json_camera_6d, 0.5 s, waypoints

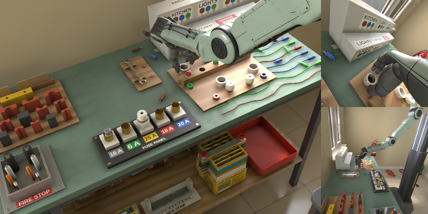R 91 -170 1454, 6 70 71, 67 -56 49, 51, tips 19 21 149, 31 91 150, 8 91 150, -13 48 80. Base. Camera 975, -6 -70 -71
{"arm": {"position": [0.091, -0.170, 1.454], "rotation": [-0.737, -0.446, 0.508, 0.673, -0.556, 0.488], "gripper": 0.051, "thumb": [0.019, 0.021, 0.149], "index": [0.031, 0.091, 0.150], "middle": [0.008, 0.091, 0.150], "ring": [-0.013, 0.048, 0.080]}, "base": [0.000, 0.000, 0.000]}

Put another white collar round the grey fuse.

{"arm": {"position": [0.092, -0.161, 1.464], "rotation": [-0.737, -0.447, 0.506, 0.673, -0.556, 0.488], "gripper": 0.051, "thumb": [0.019, 0.021, 0.148], "index": [0.031, 0.091, 0.150], "middle": [0.008, 0.091, 0.150], "ring": [-0.013, 0.048, 0.080]}, "base": [0.000, 0.000, 0.000]}
